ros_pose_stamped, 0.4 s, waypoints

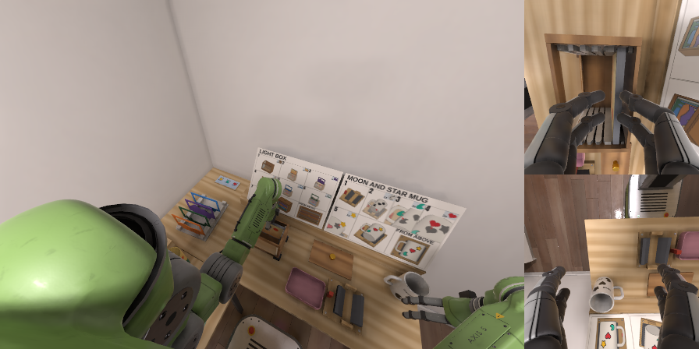R 364 -385 1044, 0 0 -100, 0 100 0, 126, tips 18 -74 147, 18 74 147, -18 74 147, -18 -74 147. L 493 192 947, 3 1 -100, 100 0 3, 20, tips 18 19 148, 18 -17 146, -18 -17 146, -18 16 147. Base. Head 26 45. Camera 106 35 1684, 63 31 -71, 43 -90 0
right_pose: {position: {x: 0.3643, y: -0.3848, z: 1.0436}, orientation: {x: 0.000, y: -1.000, z: -0.001, w: 0.001}}
right_gripper: {position: 0.1261}
right_thumb: {thumb_x: 0.0184, thumb_y: -0.0738, thumb_z: 0.1467}
right_index: {index_x: 0.0184, index_y: 0.0736, index_z: 0.1467}
right_middle: {middle_x: -0.0184, middle_y: 0.0736, middle_z: 0.1467}
right_ring: {ring_x: -0.0184, ring_y: -0.0736, ring_z: 0.1467}
left_pose: {position: {x: 0.4928, y: 0.1925, z: 0.9475}, orientation: {x: 0.707, y: 0.707, z: 0.015, w: 0.009}}
left_gripper: {position: 0.0200}
left_thumb: {thumb_x: 0.0184, thumb_y: 0.0189, thumb_z: 0.1475}
left_index: {index_x: 0.0184, index_y: -0.0171, index_z: 0.1462}
left_middle: {middle_x: -0.0184, middle_y: -0.0172, middle_z: 0.1461}
left_ring: {ring_x: -0.0184, ring_y: 0.0162, ring_z: 0.1466}
base: {forward: 0.0000, left: 0.0000, turn_left: 0.000}
head: {pan: 0.449, tilt: 0.788}

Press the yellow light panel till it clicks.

right_pose: {position: {x: 0.3637, y: -0.3850, z: 1.0438}, orientation: {x: 0.000, y: -1.000, z: 0.000, w: 0.000}}
left_pose: {position: {x: 0.4914, y: 0.1926, z: 0.9569}, orientation: {x: 0.707, y: 0.707, z: 0.014, w: 0.005}}
left_gripper: {position: 0.0187}
left_thumb: {thumb_x: 0.0184, thumb_y: 0.0180, thumb_z: 0.1467}
left_index: {index_x: 0.0184, index_y: -0.0167, index_z: 0.1460}
left_middle: {middle_x: -0.0184, middle_y: -0.0168, middle_z: 0.1459}
left_ring: {ring_x: -0.0184, ring_y: 0.0202, ring_z: 0.1477}
base: {forward: 0.0001, left: 0.0000, turn_left: 0.000}
